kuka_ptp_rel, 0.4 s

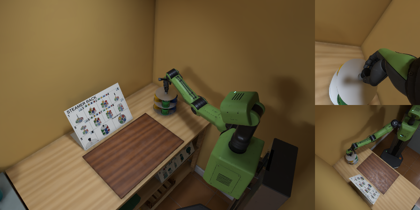R joints 55 33 49 -76 31, 647 -547 210, 0 0 -100, 58 -81 0, 24, tips 11 26 124, 25 64 125, 6 67 125, -10 43 56. Torso joints 719. Base. Camera 76 620 1259, 35 -64 -69, -86 -51 4

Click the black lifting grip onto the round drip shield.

PTP_REL {A1 0.16, A2 -0.02, A3 -0.54, A4 0.38, A5 -0.08}
GRIP(32.6)
SET_thumb({thumb_x -4.3, thumb_y -28.1, thumb_z 8.2})
SET_index({index_x 2.4, index_y 16.0, index_z 3.8})
SET_middle({middle_x 1.9, middle_y 16.6, middle_z 4.9})
